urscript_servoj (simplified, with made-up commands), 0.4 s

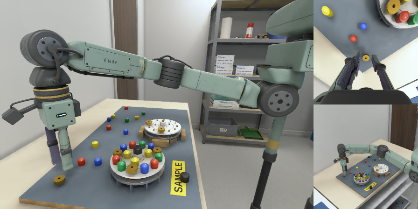R joints 3 101 -85 58 -83 100 4, 803 289 76, -1 0 -100, -79 62 1, 33. Torso joints 618. Base. Camera 542 596 315, 13 -95 -28, -99 -14 2
servoj([0.0576, 1.7572, -1.4810, 1.0199, -1.4459, 1.7532, 0.0747])
rq_move(185)
set_torso([0.618])
set_base([0.000, 0.000, 0.0000])

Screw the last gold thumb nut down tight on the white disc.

servoj([0.0110, 1.7361, -1.4978, 0.9585, -1.4724, 1.7243, -0.1042])
set_base([0.000, 0.000, -0.0002])
